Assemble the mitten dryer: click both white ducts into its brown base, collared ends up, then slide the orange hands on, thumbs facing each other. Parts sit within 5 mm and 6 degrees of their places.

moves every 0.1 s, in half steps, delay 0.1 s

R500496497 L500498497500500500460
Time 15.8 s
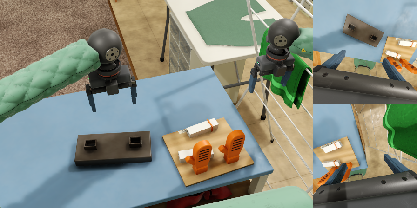C546 R589697460500600500596500526110e696661396 L463680424500600500597500526110e366646347

R498496503 L507500500499504502460
R493498512 L518502506499510504460
R489500529 L540512517496520509460
R485502546 L564524528492532514481
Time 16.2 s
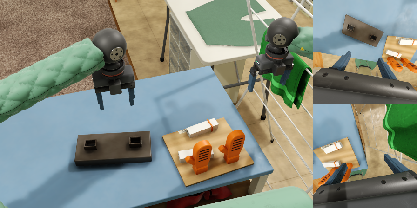C546 R588697463500600500596500526110e695661397 L467681426497600498598504519060e370646352

R483502560 L584538535488540519500e584490605
R481502563 L588546536486544519500e593494606
R479500562e456482542 L587548534485544516500e601478592
R478498563e453484543 L586550532485542516500e608472585
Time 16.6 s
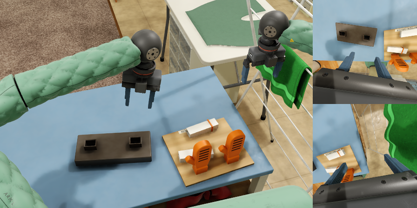C546 R584699476500600499596500526110e687658404 L485691434482598491598517488060e388642372

R478498563e453488543 L585550530484542515500e619462578
R480502565e452494544 L585554533481542516500e623474579
R481502563e451494543 L584552535481540516500e631476572
R481502563e451496543 L584556535479538515500e632490571
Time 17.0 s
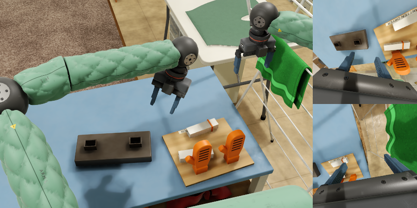C546 R580699490500600499596500526110e679655412 L504703442467593485587524456060e413634387

R478500563e448498543 L582554534479538512500e638490562
R477498565e445498544 L584556535476538512500e642504563
R480500565e446500542 L582556534476536512500e648508555
R480500560 L583560532474536511500e649524554
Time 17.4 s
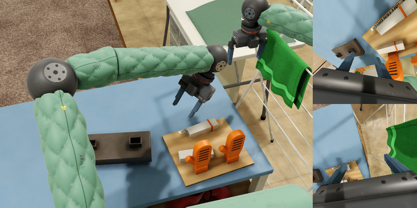C546 R576700504500600499596500526110e670654419 L521715450454587480570521431060e441632399

R483502550 L583560532473534510500e654526544
R489498532 L581560532473532510500e648544542
R494494515 L577560530473532510500e635566543
L571562528474530508500e618586543
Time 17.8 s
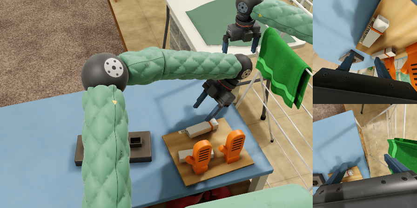C546 R574701512500600499596500526110e664654423 L536726456444579475552511415060e463635405

R497498498 L555554523479522505500e592582534
L536536515488514503500
R495496496 L518518506493508502500
hold
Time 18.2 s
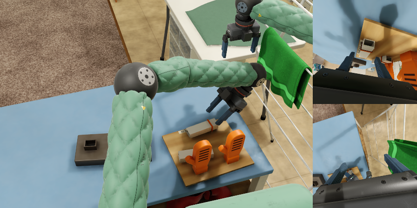C546 R574701513500600500596500526110e663654423 L547737461437573473539500408060e481647410

L498498499
hold
hold
hold
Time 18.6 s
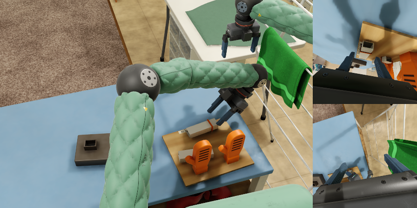C546 R574701512500600500596500526110e663654423 L547737461437573473539500408060e483649411

hold
hold
L498496496
R496492495 L496494495
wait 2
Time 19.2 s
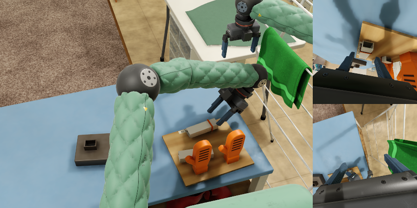C546 R574701512500600500596500526110e663654423 L547737461437573473539500408060e483649411

hold
L500506497
L500518497
L500534497
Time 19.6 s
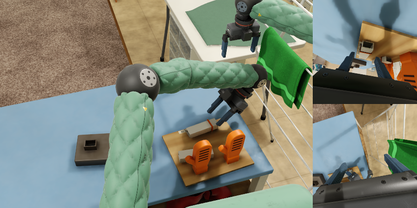C546 R573700512500600500596500526110e663653423 L547738461437573473539500408060e483649411

L500542497
L500538497e517536510
L500522497
L498508496
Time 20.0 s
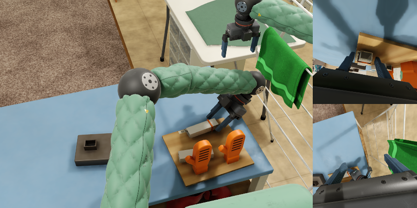C546 R573701512500600500596500526110e663653423 L547746461437573473539500408060e484654413

hold
hold
L500496497500502500462
hold
hold
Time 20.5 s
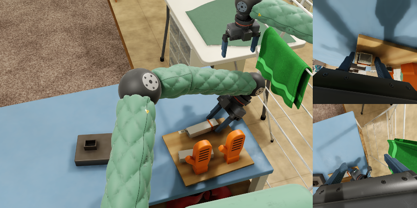C546 R573700512500600500596500526110e663653423 L547747461437573474538500408060e484654413

hold
hold
hold
L497484498
L491466496498502496500
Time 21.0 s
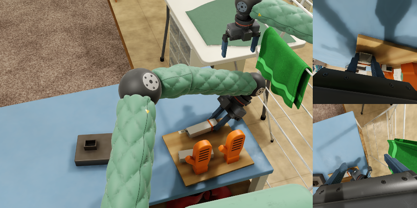C546 R573700512500600500596500526110e663653423 L547746461437573474538500407034e484654413

L470444490490508490500
L446430485479514485500e435480494
L424430481471520479500e424464486
L411434479466526472500e417452478
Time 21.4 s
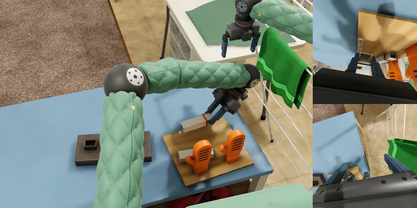C546 R573700512500600500596500526110e663653423 L538734458442576470528484405034e470646410

L405438477464528468500e415446470
L402442475463530465500e403466473
R500496497 L400446473465530467500e387498478
L399450475466530465500e392498475
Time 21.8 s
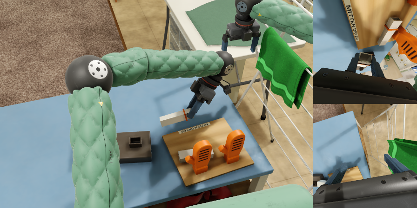C546 R574700512500600500596500526110e663653423 L518722453454580462500457410034e447636402

L397456474467532463500e402494467
L399456472469534462500e395508467
L394462471468534459500e388526467
L391466472469534457500e401514462
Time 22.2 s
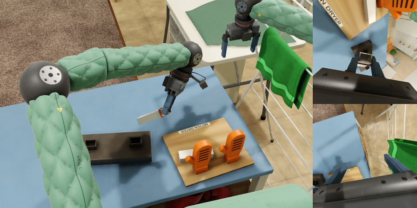C546 R573700512500600500596500526110e663654423 L499715449465582454470444423034e429634395

L393472473472534457500e408518459
L393470473473534455500e403536460
L390474473475534454500e408538459
L390474473476534452500e422524454
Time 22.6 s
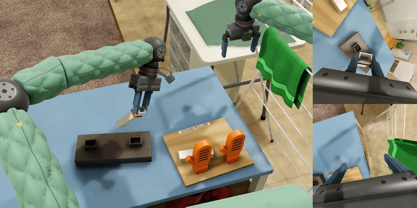C546 R573700512500600500596500526110e664654423 L477709443479581445435446446034e406637384

L391474472479536452500e420534453
L390476471480536450500e425536454
L389484472481534448500e435532454
L392490475484532448500e442530457
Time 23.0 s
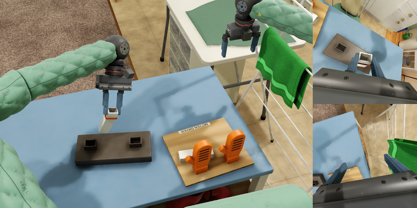C546 R573700512500600500596500526110e664654423 L451705437494576435407472476034e384642368

L403506476486528455500e455528467
L421516479489524462500e472516477
L449520485493516475500e486516492
L474516491497508488500e495518504
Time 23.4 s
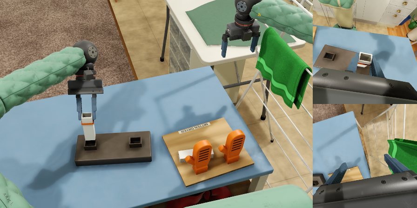C546 R573700512500600500596500526110e664654423 L436707433503571430400497492034e376645361

L492508497
hold
hold
L500498497
L500498497501500498500
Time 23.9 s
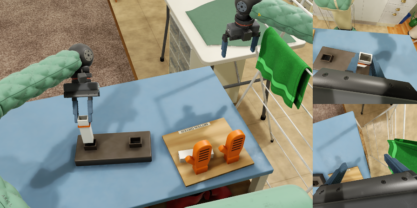C546 R573700512500600500596500526110e664654423 L434709433504571429400500494034e375646360

hold
hold
L500500497
L502504497
L502506497498500499500
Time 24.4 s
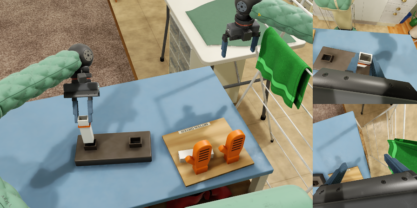C546 R573700512500600500596500526110e664654423 L434709433504571430400500494034e374647360

L502508497
L501508498
L500508497
L500508497
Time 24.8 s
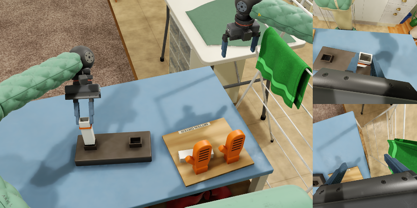C546 R573700512500600500596500526110e664654423 L435711433505570429400501494034e374648361

L500510497
L500510497
L500512497e506510515
L500510497e508506513
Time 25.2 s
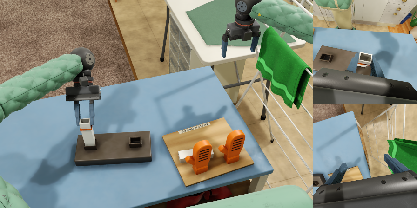C546 R573700512500600500596500526110e664654423 L435714433504570429400500494034e374649361

L500508497
L500510497
L500510497
L500508497
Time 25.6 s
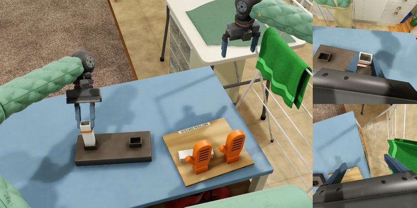C546 R573700512500600500596500526110e664654423 L435716433504570429400501494034e374649361

L500508497
L500512497
L498516499
L498518499501498498500
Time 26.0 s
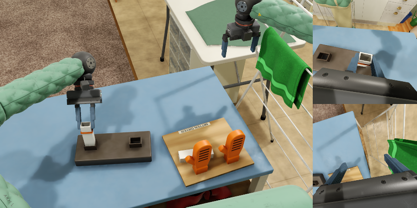C546 R573700512500600500596500526110e664654423 L435717433504570429400500494034e374650362

L498522496
hold
hold
L500506500
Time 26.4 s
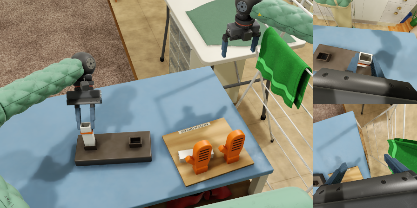C546 R573700512500600500596500526110e663654423 L434717432504570429400500494034e374651362

L500494500e507500508
L500492500
hold
hold
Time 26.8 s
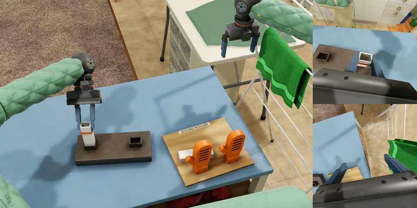C546 R573701513500600500596500526110e664654423 L434717433504570428400500494034e374650362

hold
L501496496500500500500
hold
L500496497
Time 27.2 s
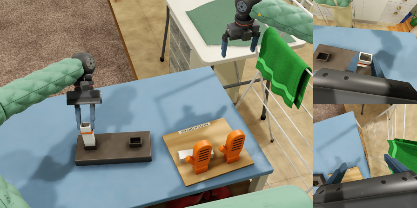C546 R573700512500600500596500526110e664654423 L434717432504570429400500494034e374650361

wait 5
L500498497500500500511
hold
L500498497500500500512
L498486499
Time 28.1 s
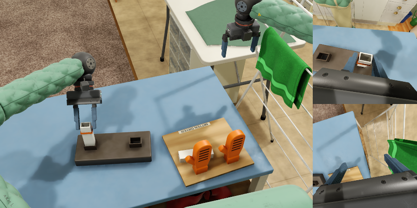C546 R573700512500600500596500526110e664654423 L435717432504570429400500494045e374650361

L500468500501498498500
L510448500501500498500e514486511
L527432497502506497500e525472513
L555438496504514495500e535470526
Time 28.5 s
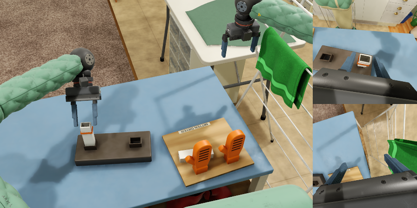C546 R573700512500600500596500526110e664654423 L436710433505571429400501495053e376646361

L582456496506520495517e545478541
L601486498508524493500e552490554
L610508499509526492500e556502562
L611522498507526490500e558510566
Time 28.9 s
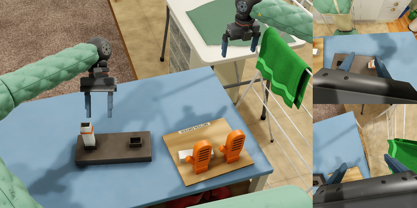C546 R573700512500600500596500526110e664654423 L451703433498573432400505507070e382641365

L611528495506526492500e562512568
L609530494506528492500e566516569
L611532495508528493500e570518570
L607534497505528494500e575522570
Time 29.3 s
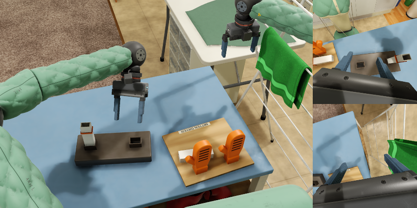C546 R573700512500600500596500526110e664654423 L474709433490577437404509527070e393642377

L605534496505526494500e579522568
L604536497504526495500e582528568
L605536496502526494500e587530567
L604538497502526494500e592530564
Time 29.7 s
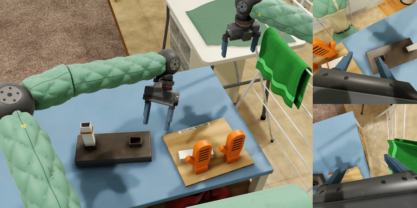C546 R573700512500600500596500526110e664654423 L499717433479579443413512548070e413645393

L602540496502526494500e595532560
L602544496501526496500e599536558
L596546499501526498500e597542554
L580544497501522498500e584542545
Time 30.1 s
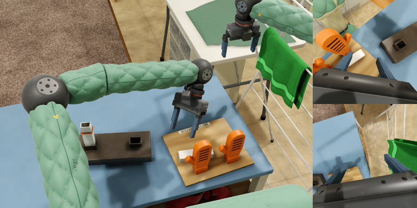C546 R573700512500600500596500526110e664654423 L518725433472580447423514562070e427648401

L557532497500514497500e561536532
L530518497500508497500
L510506497
hold
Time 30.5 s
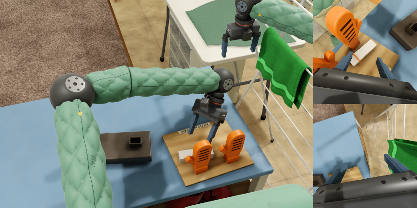C546 R573700512500600500596500526110e663653423 L532733433467580451431515571070e439654408

hold
hold
hold
hold
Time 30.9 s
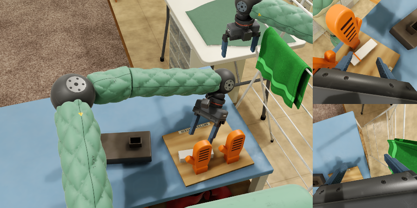C546 R573700512500600500596500526110e663653423 L532733433467580451431515571070e440654408

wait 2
L500504493
L502514487
L504526478
L504534471e510524510
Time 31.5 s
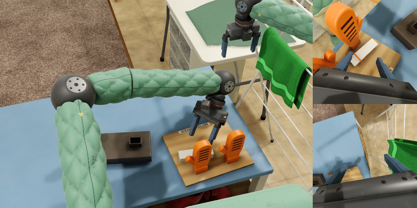C546 R573700512500600500596500526110e663653423 L532735431467581451431515571070e439656408

L503538472e508524509
L502534477e506526509
L501528486e506526509
L500520493
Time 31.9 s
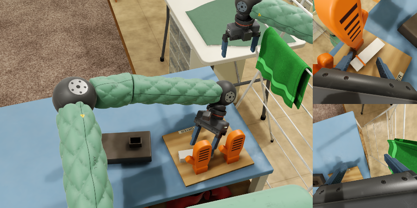C546 R573700512500600500596500526110e663654423 L533742427467580451431515571070e440658409

L500510503503504500500
L502502511507506500482
L502498524510510503500
L505500534513514502500
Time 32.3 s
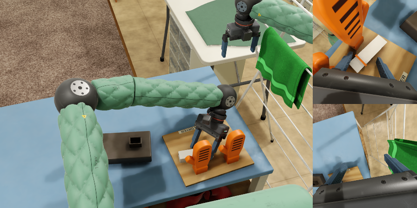C546 R573700512500600500596500526110e663654423 L533746428465582454433513573071e442659410

L505500541515518504500e534496508
L505498541516518502500e535492506
L504498535513516502500e531496505
L503498527512512501500
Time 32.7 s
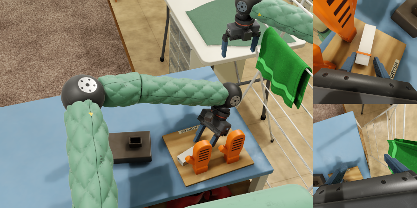C546 R573700512500600500596500526110e663654423 L535746437459585467442504581052e447656410

L501498516
L499498504503502500500
L498498499
hold
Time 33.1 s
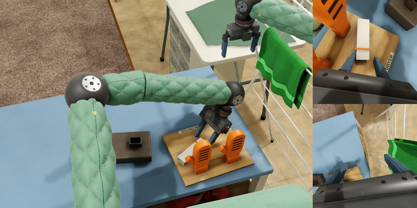C546 R573700512500600500596500526110e663654423 L535746440457586472445500584052e448656410

hold
L499498492500492500500
L497500488500484500500
L495502484500478500500
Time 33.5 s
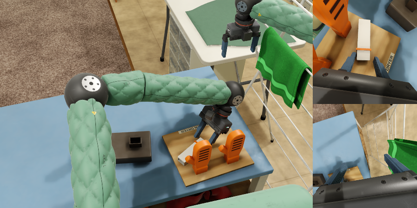C546 R573700512500600500596500526110e663654423 L535746439458586470443500582052e448656410

L495502484500476500500e493512502
L497500488500482500500
hold
hold
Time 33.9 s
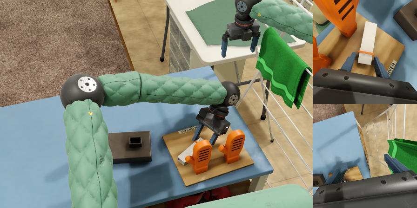C546 R573700512500600500596500526110e663653423 L534747437462586465432500573052e445656410

L500496497500500500469
hold
L498498499
hold
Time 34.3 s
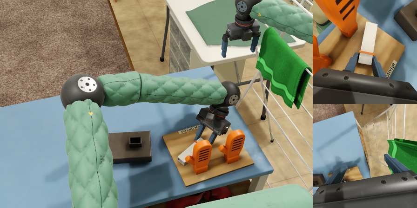C546 R573700512500600500596500526110e663653423 L534747437462586465432500573034e445656410

hold
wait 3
L497482498
L491464498506498499500
L477440498518494499500e474456478
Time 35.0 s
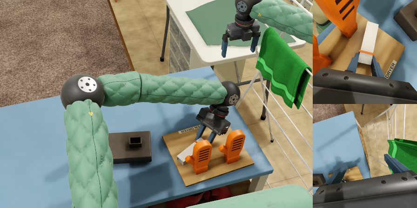C546 R573700512500600500596500526110e663654423 L534745437462586465432500573034e444655409

L457422498534488498500e450430460
L438414496548482496500e423418443
L421416499559476491500e405416427
L413420500564474488500e394422414
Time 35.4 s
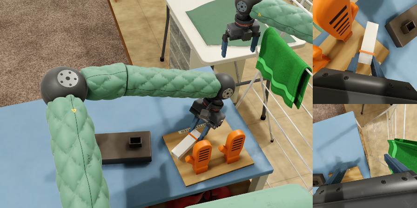C546 R573700512500600500596500526110e663653423 L524730437467593486425483563034e428636396

L412424502566474484500e392434407
L414426501566474482500e393450403
L412426502565472479500e391464399
L407430501565472473500e385486397
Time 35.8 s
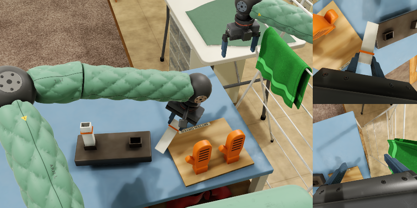C546 R573700512500600500596500526110e663654423 L506715437477594526412468535034e405623374

L408440499564474470500
L410456498564478468500
L410472498563478465500
L417496498556482465500
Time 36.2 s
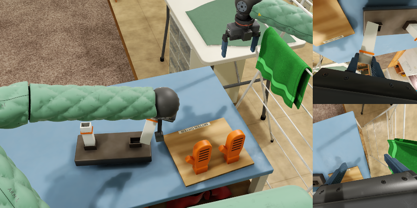C546 R573700512500600500596500526110e663654423 L489705438486579559403477508034e386625357

L430514498548486469500
L455520497533492479500
L478518496518496489500
L494510498
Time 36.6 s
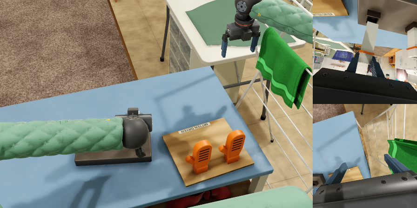C546 R573700512500600500596500526110e664654423 L475706437494557582400499494034e367642344

hold
hold
hold
hold
